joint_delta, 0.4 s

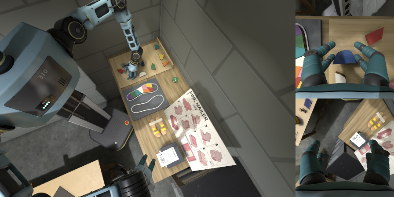R joints 77 23 -70 74 -106 101 138, 552 -112 358, 0 0 -100, 0 100 0, 112, tips 19 -66 131, 19 66 131, -19 66 131, -19 -66 131. L joints 26 86 -96 97 112 -37 -54, 140 398 55, -26 -37 -89, -77 63 -3, 43, tips 19 30 131, 19 -30 131, -19 -33 131, -19 33 131. Torso joints 915. Base. Camera 561 -11 975, -20 30 -93, 89 45 -5

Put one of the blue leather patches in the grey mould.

R500499500499500500500500 L510557532606249565263501t500501500i500499501m500507499r500494500 B500500500
